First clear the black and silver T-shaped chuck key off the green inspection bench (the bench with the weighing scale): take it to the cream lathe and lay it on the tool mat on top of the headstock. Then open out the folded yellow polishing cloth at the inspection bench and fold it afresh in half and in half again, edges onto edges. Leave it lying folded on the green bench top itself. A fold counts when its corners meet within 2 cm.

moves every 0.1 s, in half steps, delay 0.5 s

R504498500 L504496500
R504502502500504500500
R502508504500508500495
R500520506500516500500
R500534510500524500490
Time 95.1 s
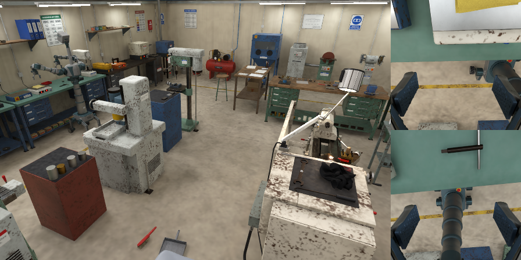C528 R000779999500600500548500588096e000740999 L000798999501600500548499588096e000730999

R500544512500530500500
R500546512500534502496
R500548512500534502500
R500548510500534500496
R500546512500536500500
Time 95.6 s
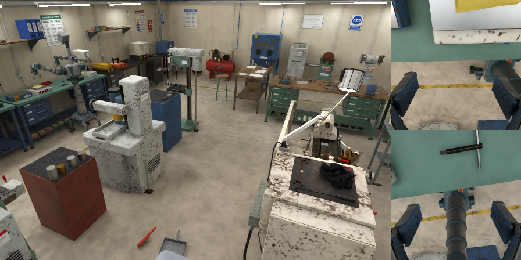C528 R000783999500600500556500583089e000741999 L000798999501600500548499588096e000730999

R500546512500536500496
R498546512500534502500
R500548510500534500496
R500548510500534500500e498516502
R500548512500534500496
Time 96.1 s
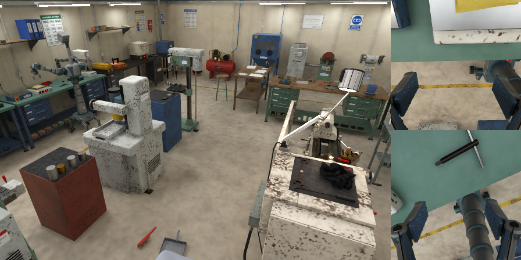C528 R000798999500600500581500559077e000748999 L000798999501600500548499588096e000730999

R498546512500534502500
R498546512500534502496
R500546512500534500500
R500548512500534500495
R498548512500534502500
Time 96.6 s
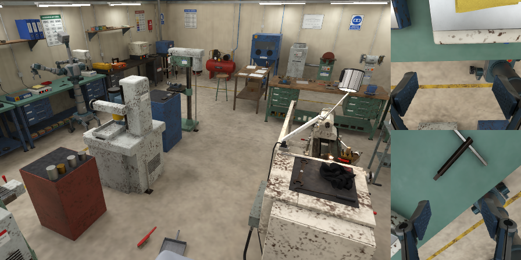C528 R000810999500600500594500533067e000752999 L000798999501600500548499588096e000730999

R498548510500534502496
R500546510500534500500
R500548512500534500497
R498546512500534502500
R498544510500532502500
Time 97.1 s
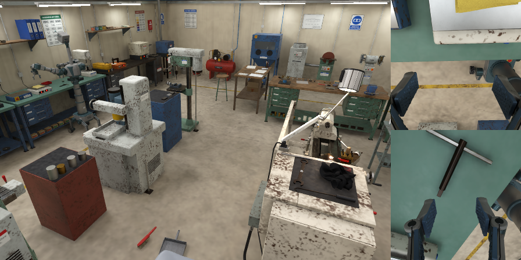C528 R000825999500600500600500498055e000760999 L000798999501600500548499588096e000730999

R500534510500526500500
R502524506500518500500
R502510502500510502500
R502502500500504502497
R502498502500500500497
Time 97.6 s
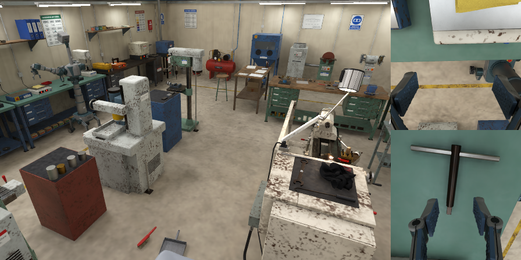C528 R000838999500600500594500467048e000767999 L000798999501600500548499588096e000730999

R504496502500500500500
R504496500
hold
hold
hold
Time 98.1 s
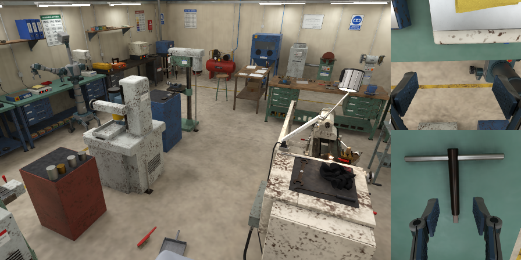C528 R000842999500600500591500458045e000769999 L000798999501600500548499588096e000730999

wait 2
R504494502
hold
R504496500
R504498500
hold
R504500502
R502508502
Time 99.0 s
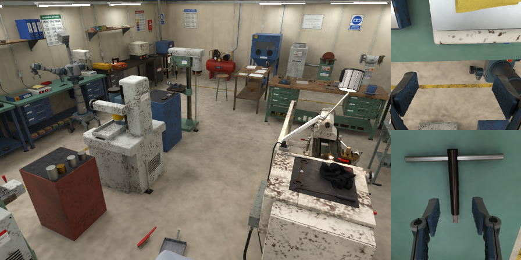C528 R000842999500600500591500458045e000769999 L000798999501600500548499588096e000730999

R502520502
R500538502
R500550504
R500552504e492524490
R500548502
R502540500
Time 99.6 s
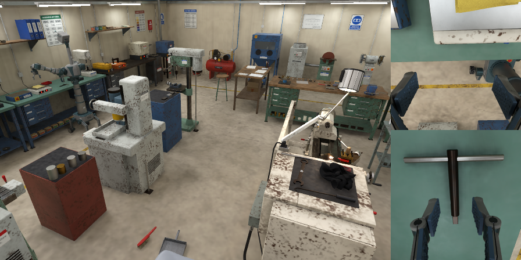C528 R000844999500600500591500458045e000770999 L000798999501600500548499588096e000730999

R504532500
R502520500
R502510500
R504502502
hold
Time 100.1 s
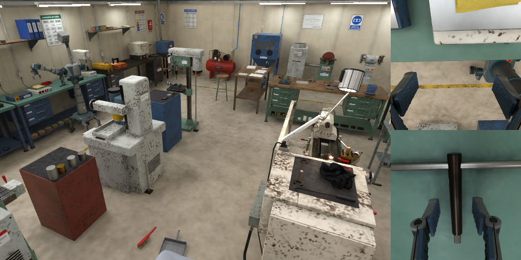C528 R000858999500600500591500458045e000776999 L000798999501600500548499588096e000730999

R502498500
R502498500
R502496500500500500485
hold
R504494500500500500460
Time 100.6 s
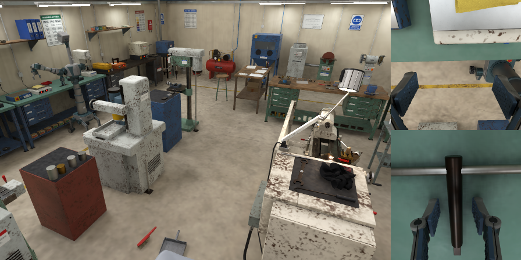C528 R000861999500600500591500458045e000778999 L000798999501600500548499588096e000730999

R504496500500500500468
hold
hold
hold
R502488502
R504478502
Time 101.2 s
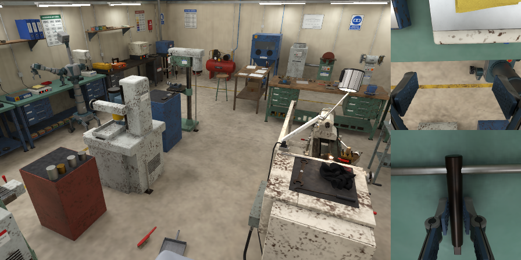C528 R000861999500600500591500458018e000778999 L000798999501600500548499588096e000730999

R506458502
R508442504
R516424508
R526414512
R530406516
R532404518
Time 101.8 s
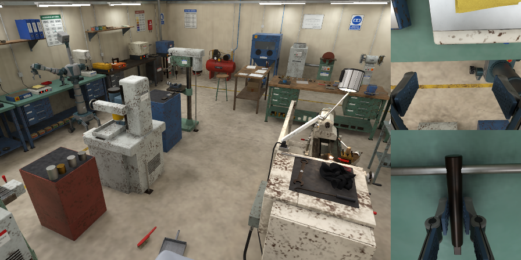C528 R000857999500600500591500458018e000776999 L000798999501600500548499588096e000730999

R534406518
R532414518e530452516
R524434514
R516456508
R508478502
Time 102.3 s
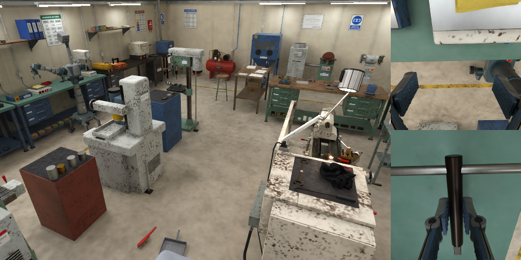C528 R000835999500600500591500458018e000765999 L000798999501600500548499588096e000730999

hold
R502496502
hold
hold
R504488500e496504500 L504488500e496490504
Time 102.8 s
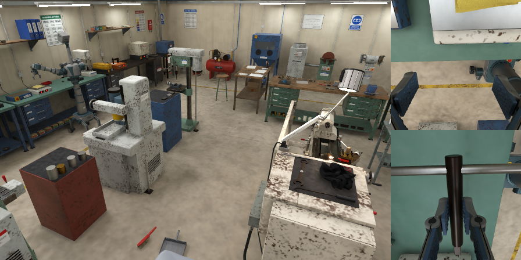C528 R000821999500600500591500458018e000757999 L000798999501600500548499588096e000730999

R504474500e498502500 L504476500e496478504
R502460500e498492500 L504462502e496466504
R504452500e498484498 L504452502e496458504
R504442500e498474498 L504444500e498452504
R504444500e498472498 L504446500e498452504
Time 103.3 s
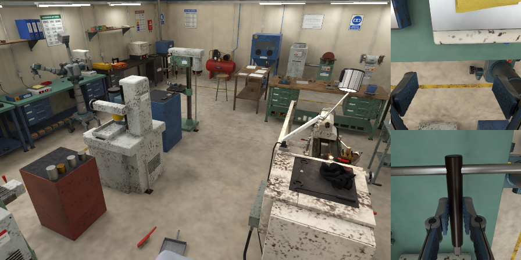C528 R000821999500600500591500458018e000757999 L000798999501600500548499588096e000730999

R502452500e496470498 L504452500e496454506
R502456500e496470498 L504456500e496456506
R502456502e496472498 L504456500e496458504
R504456502e498470498 L504456500e496458504
R504454500e498470498 L504456500e496458504
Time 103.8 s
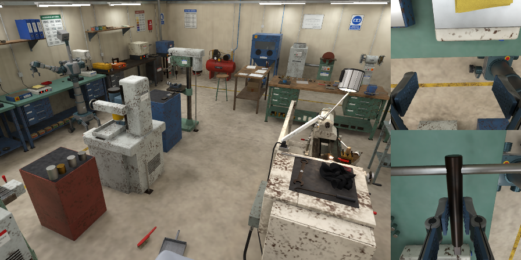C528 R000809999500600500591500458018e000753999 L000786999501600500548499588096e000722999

R504454500e496470498 L504454500e496456506
R504456500e496470498 L504456500e496458504
R504454500e496470498 L504456500e496458504
R504456500e496472498 L504456502e496458504
R502458500e496474496 L504456502e496458506
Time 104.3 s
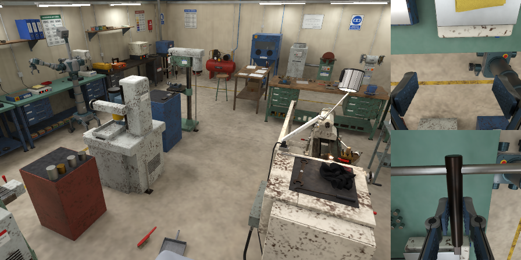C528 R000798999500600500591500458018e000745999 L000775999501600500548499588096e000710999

R504464500e496478496 L504464500e494462504
R504474500e496488498 L504476500e494470504
Re498500498
hold
hold
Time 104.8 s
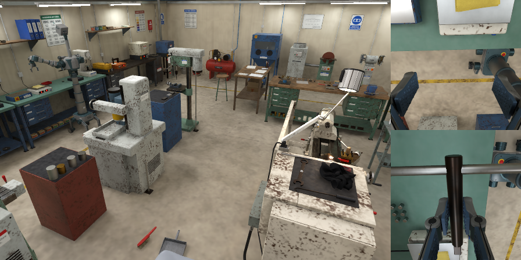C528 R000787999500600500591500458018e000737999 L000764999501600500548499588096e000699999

hold
hold
hold
B500496496
B499490491
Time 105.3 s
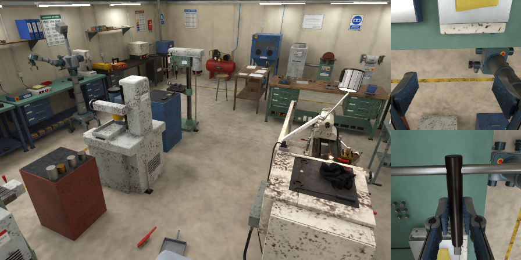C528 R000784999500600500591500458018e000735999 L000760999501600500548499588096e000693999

B497483485
B496477479
R512496512 B496470474
B495464469
B494459463
B493455458
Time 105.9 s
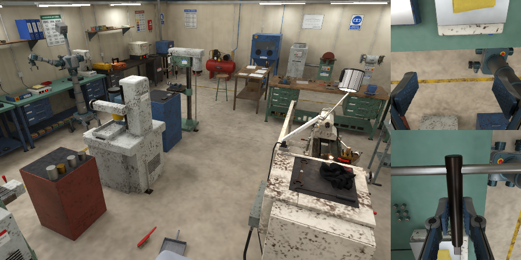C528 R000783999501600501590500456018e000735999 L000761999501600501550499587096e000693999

B492451454
B491447450
B490442447
B489438443
B488435440
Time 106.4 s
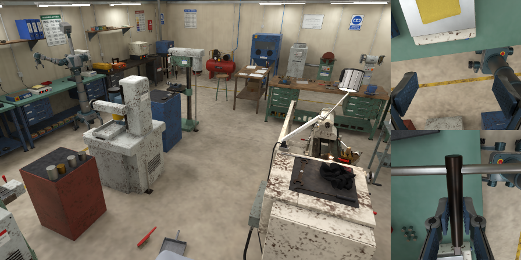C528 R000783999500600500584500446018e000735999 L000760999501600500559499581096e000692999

B488432438
B487429436
B487428434
B486428433
B487428433
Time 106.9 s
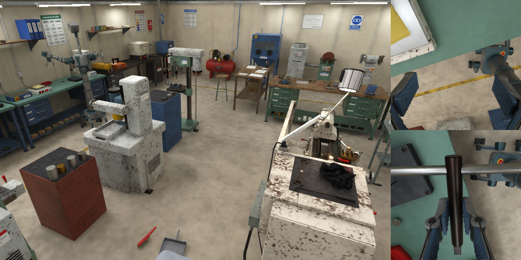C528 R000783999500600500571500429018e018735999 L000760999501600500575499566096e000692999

B486427433
B487428433
B487429435
B487431436
B488433438
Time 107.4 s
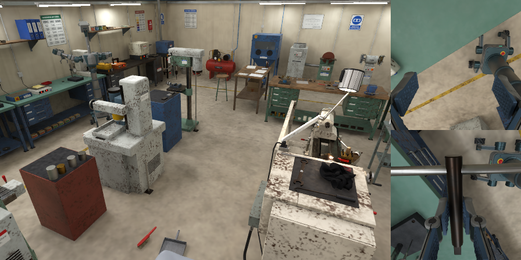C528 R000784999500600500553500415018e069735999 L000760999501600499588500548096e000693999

B489436441
B489439445
B490443448
B491448451
B492452455
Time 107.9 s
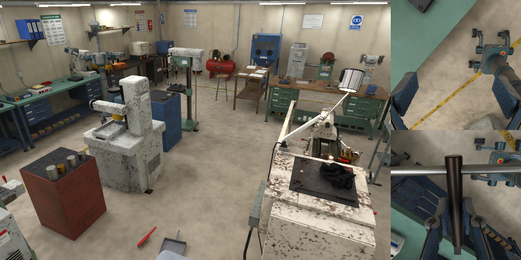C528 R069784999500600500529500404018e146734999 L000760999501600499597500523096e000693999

B493457460
B494462466
B495468471
B496473476
B497480481
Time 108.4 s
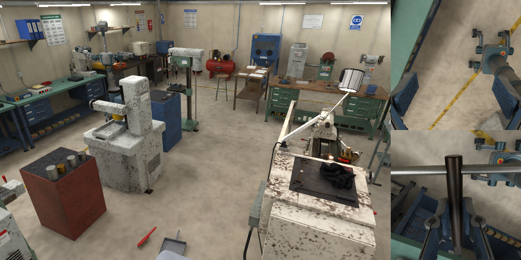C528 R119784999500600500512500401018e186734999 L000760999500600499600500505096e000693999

B498486487
B499492493
B501497497
B504499499
B509498498
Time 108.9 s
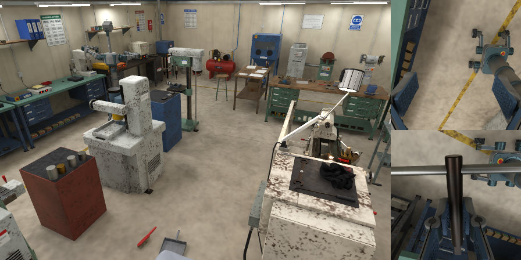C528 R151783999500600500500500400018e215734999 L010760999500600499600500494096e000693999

B514495497
B518493496
B523491495
B528490494
B533488493
